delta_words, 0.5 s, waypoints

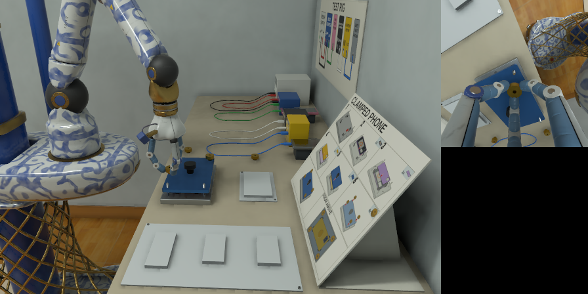R -135 414 863, 1 100 2, -50 -1 87, 20, tips 0 -19 146, 15 9 146, -15 9 146. Base. Camera 505, 0 38 92, 100 1 0

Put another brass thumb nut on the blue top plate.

R left 6 down 12 near 13 tipnear 1 ccw 6 close 15t500508497i491494495m509495495 B500500500
